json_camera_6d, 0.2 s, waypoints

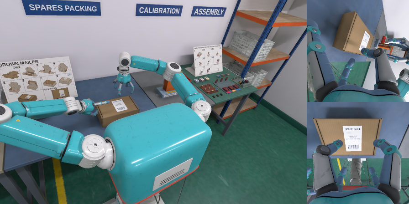R -193 -79 1116, -14 76 63, 95 28 -12, 93, tips 0 -53 123, 54 0 123, 0 53 124, -54 0 123. L -337 32 1003, 22 6 97, -32 -94 13, 25, tips 0 19 124, 96 0 109, 0 -19 123, -94 0 111. Base. Camera 1663, 14 -77 -63
{"right": {"position": [-0.193, -0.079, 1.116], "rotation": [0.275, -0.585, 0.763, 0.951, 0.284, -0.125], "gripper": 0.093, "thumb": [0.000, -0.053, 0.123], "index": [0.054, 0.000, 0.123], "middle": [0.000, 0.053, 0.124], "ring": [-0.054, 0.000, 0.123]}, "left": {"position": [-0.337, 0.032, 1.003], "rotation": [-0.922, 0.339, 0.185, -0.319, -0.939, 0.131], "gripper": 0.025, "thumb": [0.000, 0.019, 0.124], "index": [0.096, 0.000, 0.109], "middle": [0.000, -0.019, 0.123], "ring": [-0.094, 0.000, 0.111]}, "base": [0.000, 0.000, 0.000]}

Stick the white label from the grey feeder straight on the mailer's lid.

{"done": true}
